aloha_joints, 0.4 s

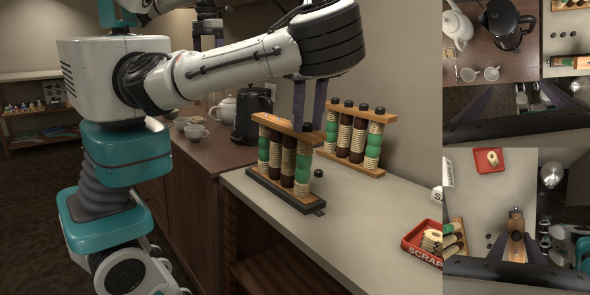R joints 122 63 -105 109 108 -98 150, 407 -309 219, 0 0 -100, -97 24 0, 43. L joints 127 35 -96 99 123 -100 66, 400 141 314, 0 0 -100, 0 -100 0, 128. Torso joints 347. Base. Camera -153 -771 443, 51 78 -37, 83 -56 -2
[2.217, 0.606, -1.677, 1.730, 2.139, -1.746, 1.149, 1.00, 2.123, 1.097, -1.830, 1.909, 1.881, -1.713, 2.614, 0.34, 0.347, 0.000, 0.000, 0.000]

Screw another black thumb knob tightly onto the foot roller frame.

[2.217, 0.606, -1.677, 1.731, 2.139, -1.746, 1.149, 1.00, 2.134, 1.090, -1.820, 1.895, 1.893, -1.731, 2.618, 0.33, 0.347, 0.000, 0.000, 0.000]
